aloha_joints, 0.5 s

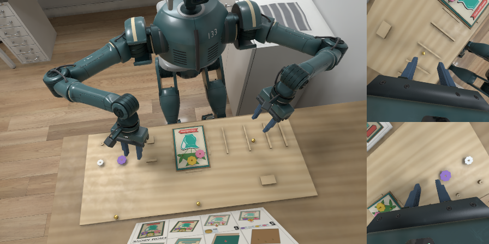R joints 96 61 -84 116 -101 95 79, 460 -288 77, 30 -14 -94, -43 -90 -1, 38. L joints 88 52 -68 111 -80 92 -10, 437 170 106, 11 -29 -95, -94 -34 0, 51. Torso joints 247. Base. Camera 821 -126 851, -51 3 -86, 16 99 -5
[1.538, 0.914, -1.191, 1.934, -1.403, 1.601, -0.181, 0.46, 1.680, 1.073, -1.460, 2.027, -1.762, 1.666, 1.372, 0.35, 0.247, 0.000, 0.000, 0.000]

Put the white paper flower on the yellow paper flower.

[1.538, 0.914, -1.191, 1.934, -1.404, 1.601, -0.181, 0.46, 1.640, 1.374, -1.421, 1.998, -1.759, 1.596, 1.051, 0.35, 0.247, 0.000, 0.000, 0.000]
